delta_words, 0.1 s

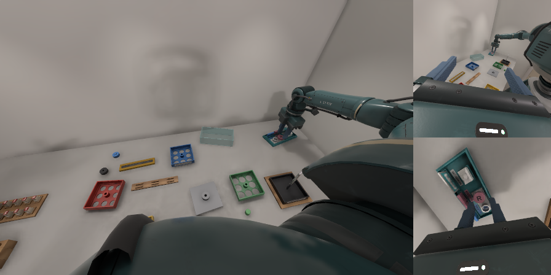R 376 481 512, 1 100 1, 17 1 -99, 34. L -422 203 40, 72 7 69, 69 7 -72, 110. Base. Head -25 45. Camera 534, 0 71 71, 100 0 0

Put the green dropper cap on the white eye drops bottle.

R left 14 up 15 near 24 tipaway 1 ccw 17 tipright 3 L right 0
